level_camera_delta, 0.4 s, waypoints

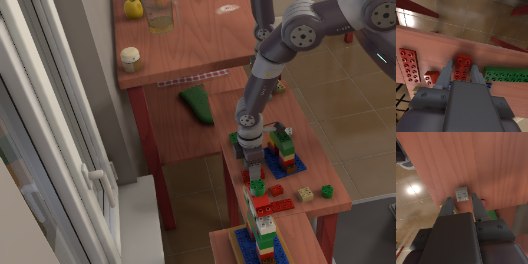R 119 949 1285, 0 100 0, -99 0 -10, 45. L 39 977 926, 0 100 0, -18 0 98, 45. Base. Camera 1759, -8 65 75, 99 12 0

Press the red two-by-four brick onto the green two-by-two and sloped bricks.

L500499501500500500455 B500500500
